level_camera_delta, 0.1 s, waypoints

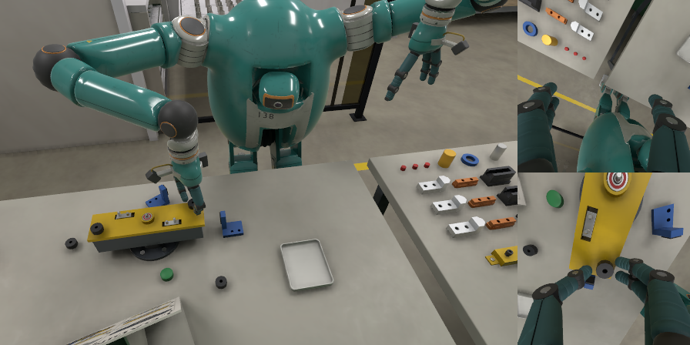R -144 593 499, -1 100 0, -50 0 86, 33, tips 0 -25 146, 12 24 146, -12 24 147. L 369 395 703, 0 100 -1, -81 -1 -59, 126, tips 0 75 145, 12 -74 147, -12 -74 147. Base. Camera 1548, 1 70 71, 100 -2 0

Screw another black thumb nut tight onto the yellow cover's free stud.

R500501500501468500501t500499500i500501500m500500500 L499500500500500500500
